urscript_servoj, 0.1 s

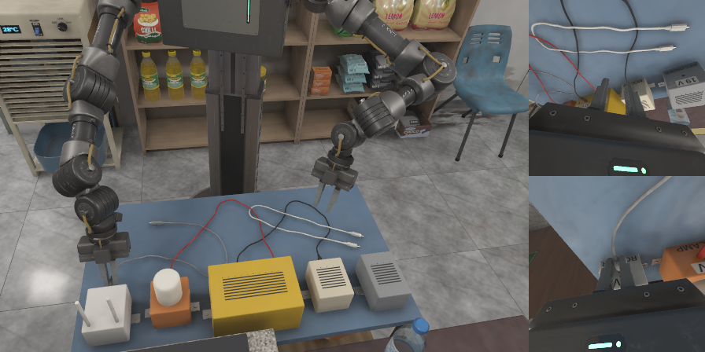R joints 56 7 -56 30 -43 -31 62, 709 -167 48, 35 11 -93, -30 95 0, 10. L joints 36 62 -58 117 -59 -34 98, 442 347 140, 34 -16 -93, 43 90 0, 28. Torso joints 856. Base. Camera 1202 229 937, -73 -5 -69, -12 99 6
servoj([0.9720, 0.1222, -0.9766, 0.5157, -0.7555, -0.5478, 1.0828]) # right
rq_move(231) # right
servoj([0.6341, 1.0880, -1.0169, 2.0424, -1.0303, -0.5872, 1.7132]) # left
rq_move(189) # left
set_torso([0.856])
set_base([0.000, 0.000, 0.0000])

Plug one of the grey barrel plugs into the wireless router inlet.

servoj([1.0078, 0.0666, -0.9690, 0.3754, -0.7242, -0.5011, 1.0158]) # right
rq_move(254) # right
servoj([0.6350, 1.0866, -1.0169, 2.0399, -1.0311, -0.5861, 1.7124]) # left
set_base([0.000, 0.000, -0.0003])
